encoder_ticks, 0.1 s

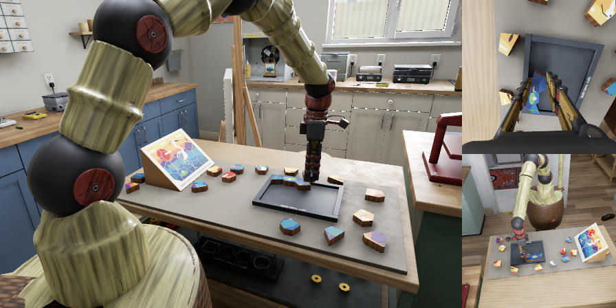R joints 40 32 25 72 1 51 -121, 558 -431 939, 0 1 -100, -99 15 0, 36. Torso joints 244. Base. Camera -326 -277 1359, 92 11 -38, 11 -99 -3
2498,2415,2334,2867,2057,2625,668,36,244,0,0,2048

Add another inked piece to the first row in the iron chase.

2509,2451,2319,2827,2048,2640,582,27,244,0,0,2048
